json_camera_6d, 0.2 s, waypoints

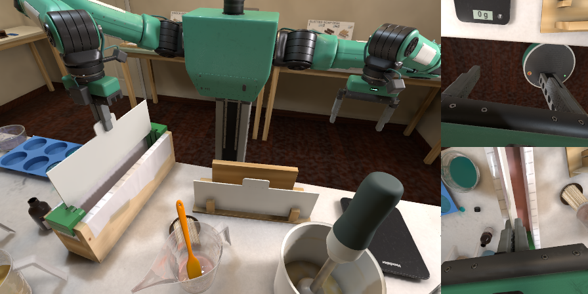R -282 -54 561, -2 79 62, 95 22 -24, 3. L 381 -71 643, -3 79 62, -95 -22 24, 110. Base. Camera 582, 2 -79 -61
{"right": {"position": [-0.282, -0.054, 0.561], "rotation": [0.322, -0.580, 0.749, 0.947, 0.215, -0.240], "gripper": 0.003}, "left": {"position": [0.381, -0.071, 0.643], "rotation": [-0.321, 0.576, -0.752, -0.947, -0.218, 0.238], "gripper": 0.110}, "base": [0.000, 0.000, 0.000]}

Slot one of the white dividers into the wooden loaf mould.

{"right": {"position": [-0.283, -0.046, 0.567], "rotation": [0.320, -0.580, 0.749, 0.947, 0.213, -0.240], "gripper": 0.000}, "left": {"position": [0.381, -0.071, 0.643], "rotation": [-0.321, 0.576, -0.752, -0.947, -0.219, 0.237], "gripper": 0.110}, "base": [0.000, 0.000, 0.000]}
